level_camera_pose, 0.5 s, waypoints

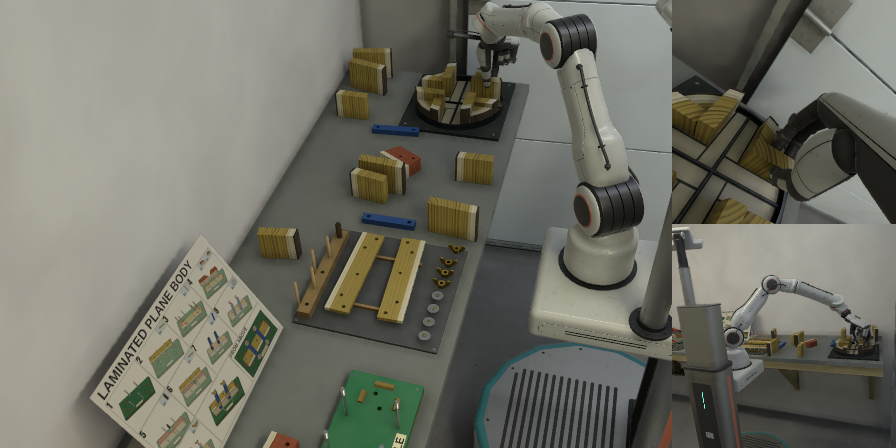R 347 1217 1917, 0 100 0, 33 0 94, 22, tips 21 46 176, 34 88 178, 9 89 177, -14 61 79, -31 59 72. Base. Camera 2164, -6 68 73, 100 9 0
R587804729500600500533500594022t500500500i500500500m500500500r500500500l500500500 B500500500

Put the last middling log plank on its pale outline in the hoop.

R587805730500600501533499594021t500499500i500501500m500501500l501500500
